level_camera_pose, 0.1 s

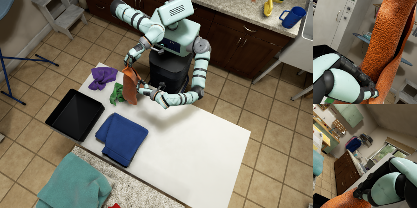R -125 737 501, -43 84 -34, -65 -55 -52, 0, tips 10 40 103, 17 35 103, 2 45 108. L -82 900 501, -27 31 91, 96 1 28, 0, tips 15 -32 105, 18 -43 105, 3 -38 105. Base. Camera 2014, 1 93 37, 100 -1 0
R469684375457584466435445448000t500500500i500500500m500500500 L479725375473531591596501528000t500500500i500500500m500500500 B500500500

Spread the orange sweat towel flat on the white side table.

R469684375457583466435445448000t508533478i497481487m503481489 L480725375472531591596501529000t504460474i497525484m502513491
